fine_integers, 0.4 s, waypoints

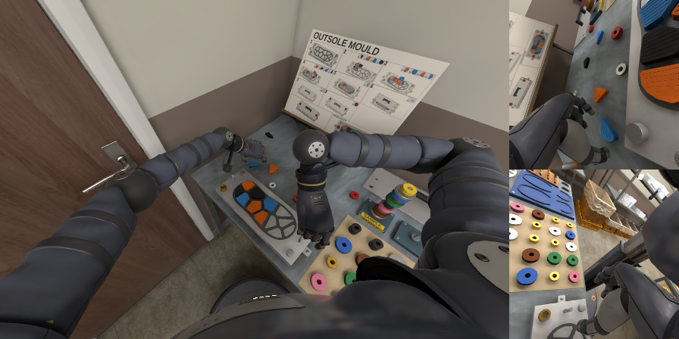R 243 -202 173, 0 0 -100, -100 7 0, 49, tips 15 3 125, 15 91 125, 7 43 74, -10 40 66, -22 39 59. L 618 -144 38, 36 -12 -93, 27 96 -2, 42, tips 15 -8 124, 15 -87 126, 6 -43 74, -10 -41 65, -21 -39 59. Base. Head -14 52. Camera 123 -19 630, 60 -15 -79, -25 -97 0
24343,-20204,17338,-21364,23015,-27,4937,1532,258,12468,1505,9068,12549,661,4321,7373,-1015,4014,6591,-2168,3924,5927,61769,-14378,3791,3788,27355,-951,4237,1454,-758,12445,1486,-8652,12581,620,-4338,7391,-981,-4060,6546,-2149,-3883,5909,0,0,0,-2481,9084

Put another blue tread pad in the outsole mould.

24365,-20195,17331,-21366,23019,-22,4967,1529,284,12469,1517,8999,12537,660,4387,7340,-1022,4030,6550,-2137,3849,5881,61711,-14421,1905,3788,27362,-951,3385,1450,-1377,12445,1489,-8129,12581,621,-4339,7402,-986,-4062,6474,-2142,-3923,5866,2,0,4,-2467,9076
